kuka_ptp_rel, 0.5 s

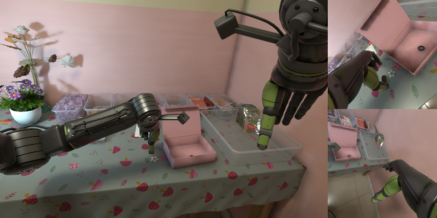R joints 90 32 -66 105 -120 99 -116, 519 -104 1031, 0 0 -100, 100 0 0, 96, tips 15 -12 123, 21 106 124, 4 106 125, -13 107 122, -28 104 102. L joints 48 25 -44 87 15 -93 63, 594 211 799, -1 0 -100, -87 -50 1, 23, tips 17 -20 106, 17 -73 107, 7 -43 75, -10 -40 66, -22 -39 60. Torso joints 346. Camera 160 -103 1197, 76 49 -42, 56 -83 5

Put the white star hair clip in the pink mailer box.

L: PTP_REL {A1 -3.88, A2 -0.71, A3 -1.04, A4 -3.80, A5 -2.73, A6 6.33, A7 1.49}
L: GRIP(23.1)
